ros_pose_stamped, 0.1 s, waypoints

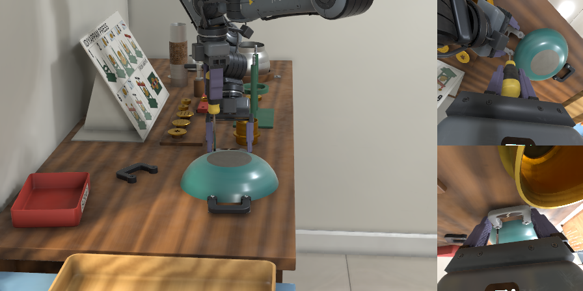R 70 -101 23, 26 43 -87, -86 51 0, 85. L 117 -94 175, 0 1 -100, 21 98 1, 30. Base. Camera 904 1323 643, -46 -82 -35, -87 49 -1
right_pose: {position: {x: 0.0697, y: -0.1007, z: 0.0232}, orientation: {x: -0.480, y: 0.838, z: 0.126, w: 0.226}}
right_gripper: {position: 0.0849}
left_pose: {position: {x: 0.1169, y: -0.0939, z: 0.1750}, orientation: {x: 0.104, y: 0.995, z: 0.003, w: 0.001}}
left_gripper: {position: 0.0300}
base: {forward: 0.0000, left: 0.0000, turn_left: 0.000}

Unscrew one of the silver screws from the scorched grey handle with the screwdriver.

right_pose: {position: {x: 0.0699, y: -0.1004, z: 0.0238}, orientation: {x: -0.478, y: 0.839, z: 0.132, w: 0.226}}
right_gripper: {position: 0.0749}
left_pose: {position: {x: 0.1154, y: -0.0932, z: 0.1719}, orientation: {x: -0.330, y: 0.944, z: -0.001, w: -0.003}}
left_gripper: {position: 0.0002}
base: {forward: -0.0002, left: 0.0002, turn_left: 0.000}
